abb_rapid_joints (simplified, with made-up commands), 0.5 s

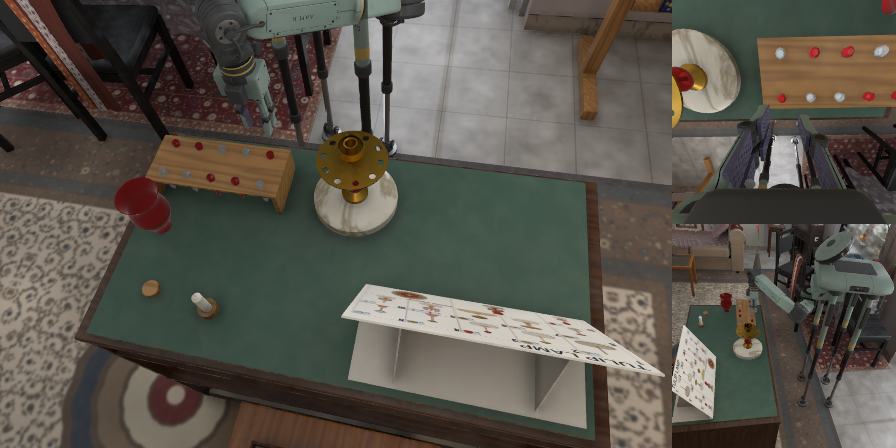R joints -77 109 65 112 62 104 129, 606 110 197, -1 0 -100, 15 -99 0, 36. Torso joints 609. Base. Camera 1116 559 920, -41 -25 -88, -37 92 -9
MoveAbsJ [-77.2,109.2,65.4,111.9,62.1,104.3,129.0], v10, fine, tool0;
g_MoveTo 35.8;
Set_torso [609.4];
Set_base [0.0,0.0,0.0];

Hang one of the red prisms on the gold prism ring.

MoveAbsJ [-79.1,108.3,71.1,115.7,65.3,98.0,112.6], v100, fine, tool0;
